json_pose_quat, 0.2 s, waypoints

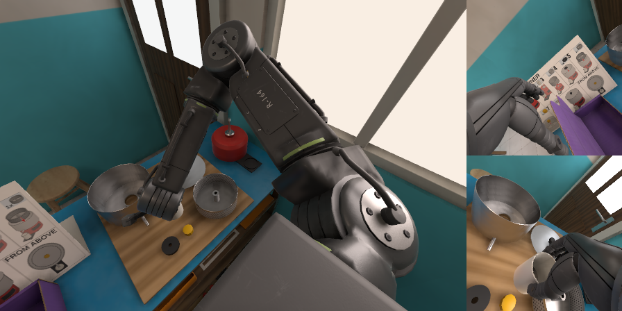R 426 -126 170, 0 0 -100, 91 -42 0, 52, tips 13 11 105, 17 78 107, 3 72 106, -10 72 102, -24 87 86. L 450 348 363, 0 0 -100, -100 0 0, 81, tips 13 10 103, 18 -89 104, 3 -90 105, -11 -90 102, -24 -88 86. Base. Head -47 47. Camera 107 -56 666, 46 -50 -73, -73 -68 0
{"right": {"position": [0.426, -0.126, 0.170], "rotation": [0.001, -0.842, -0.540, -0.003], "gripper": 0.052, "thumb": [0.013, 0.011, 0.105], "index": [0.017, 0.078, 0.107], "middle": [0.003, 0.072, 0.106], "ring": [-0.010, 0.072, 0.102], "little": [-0.024, 0.087, 0.086]}, "left": {"position": [0.450, 0.348, 0.363], "rotation": [0.002, 0.707, -0.707, 0.000], "gripper": 0.081, "thumb": [0.013, 0.010, 0.103], "index": [0.018, -0.089, 0.104], "middle": [0.003, -0.090, 0.105], "ring": [-0.011, -0.090, 0.102], "little": [-0.024, -0.088, 0.086]}, "base": [0.000, 0.000, 0.000], "head": [-0.821, 0.820]}

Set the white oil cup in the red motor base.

{"right": {"position": [0.418, -0.207, 0.173], "rotation": [0.000, -0.880, -0.474, 0.003], "gripper": 0.037, "thumb": [0.012, 0.020, 0.104], "middle": [0.003, 0.064, 0.104]}, "left": {"position": [0.451, 0.347, 0.364], "rotation": [0.001, 0.707, -0.707, 0.000]}}
